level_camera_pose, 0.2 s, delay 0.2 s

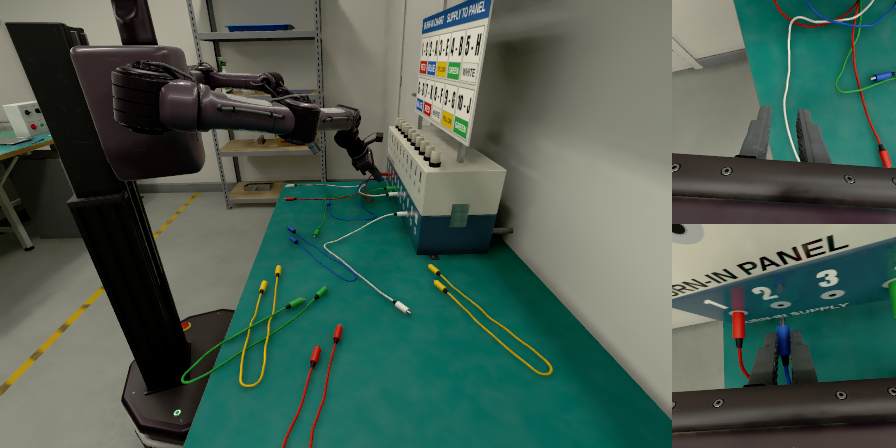R 148 391 1122, 57 78 26, 1 31 -95, 11. L -80 310 1214, 54 82 -18, -32 0 -95, 24. Base. Camera 449, -1 46 89, 100 2 0
R537598531557578526501531405011 L480578553554582482468500405024 B500500500

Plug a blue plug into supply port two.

R540598531558578526501531405000
